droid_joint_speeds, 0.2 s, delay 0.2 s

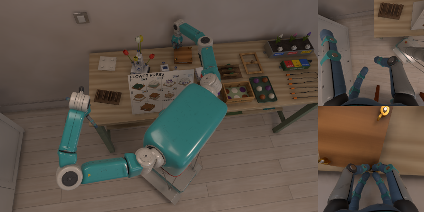R joints 57 67 -66 44 95 -78 -18, 495 -615 59, -2 0 -100, 100 9 -2, 14, tips 0 -14 122, 13 0 122, 0 14 122, -13 0 122. L joints 91 78 -48 112 -79 104 -33, 424 299 411, 33 0 -94, -1 -100 0, 24, tips 0 19 123, 94 0 110, 0 -18 123, -96 0 108. Torso joints 512. Base. Camera -118 429 1390, 26 -37 -89, -77 -64 4

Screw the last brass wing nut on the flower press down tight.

[0.00, 0.00, 0.00, -0.01, 0.00, 0.00, 0.00, 0.94, 0.000, -0.014, -0.005, 0.014, 0.000, -0.005, 0.000, -0.014, -0.001, 0.015, 0.000, 0.000, 0.00, 0.00, 0.00, 0.00, 0.00, 0.00, 0.00, 0.81, 0.000, 0.000, 0.000, 0.000, 0.000, 0.000, 0.000, 0.000, 0.000, 0.000, 0.000, 0.000, 0.000, 0.000, 0.000, 0.00]
